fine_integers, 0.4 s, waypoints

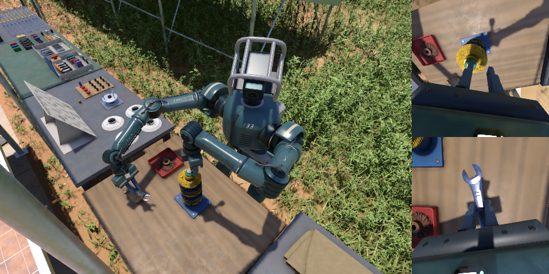R 594 -194 872, -8 36 -93, 97 22 0, 18. L 403 25 1072, 0 -2 -100, 47 88 -2, 30. Base. Camera 748 479 1836, -47 -52 -72, -73 69 -2
59392,-19434,87221,-17604,-22096,-3347,1802,40321,2535,107239,7593,30465,-254,3041,0,0,0

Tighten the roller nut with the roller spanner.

55101,-11822,97190,-12176,-25107,-2298,39,37895,16820,107950,3455,31199,-127,3041,-8,0,0
